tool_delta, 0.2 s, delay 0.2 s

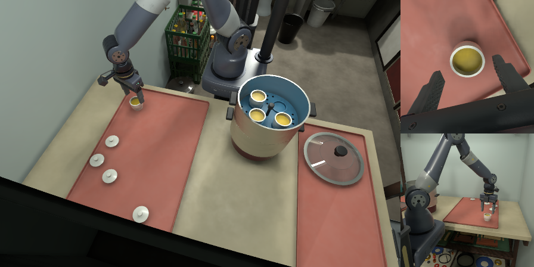R -264 662 577, 0 100 0, -83 0 56, 70. Base. Camera 738, 1 86 52, 100 -1 0

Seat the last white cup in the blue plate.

R504501538500500500460 B500500500
